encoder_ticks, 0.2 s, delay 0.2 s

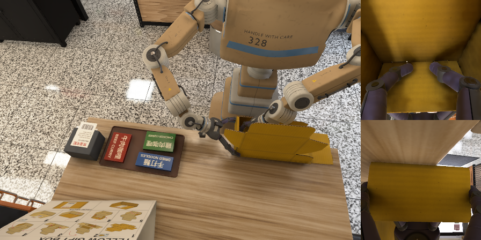R joints 77 39 -90 82 -39 35 -46, 437 -96 37, -7 85 -52, -100 -9 -1, 126, tips 0 -80 142, 0 78 143. L joints 105 -8 -120 71 -35 20 4, 438 -84 28, 3 -44 -90, 100 6 1, 25, tips 0 22 146, 0 -20 146. Torso joints 383. Base. Camera 866 -184 882, -48 -16 -86, -19 98 -8
2919,2496,1026,2976,1600,2447,1528,126,0,-80,142,0,78,143,3238,1957,678,2859,1655,2273,2098,25,0,22,146,0,-20,146,383,0,0,2048

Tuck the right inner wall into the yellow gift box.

2915,2490,1028,2981,1604,2437,1536,126,0,-52,151,0,34,152,3278,2167,701,3066,1681,2233,2057,30,0,22,146,0,-23,147,383,0,0,2048
